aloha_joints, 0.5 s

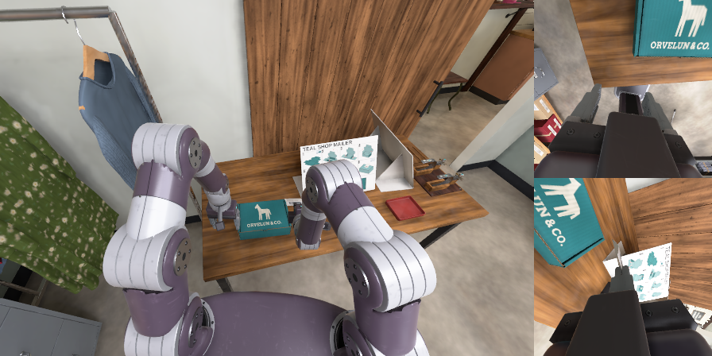R joints -20 31 45 107 16 -64 -89, 502 -82 214, 87 7 -49, 49 4 87, 0. L joints -1 26 21 111 0 24 2, 395 184 218, -4 0 -100, 2 -100 0, 75. Torso joints 833. Base. Camera 21 6 907, 67 5 -74, 7 -100 0
[-0.013, 0.456, 0.372, 1.934, 0.008, 0.418, 0.027, 0.80, -0.356, 0.539, 0.790, 1.867, 0.272, -1.109, -1.557, 0.00, 0.833, 0.000, 0.000, 0.000]

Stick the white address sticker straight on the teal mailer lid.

[0.017, 0.756, 0.265, 1.544, 0.001, 0.591, 0.102, 0.60, -0.670, 0.646, 0.724, 1.728, 0.507, -1.020, -1.585, 0.00, 0.833, 0.000, 0.000, 0.000]
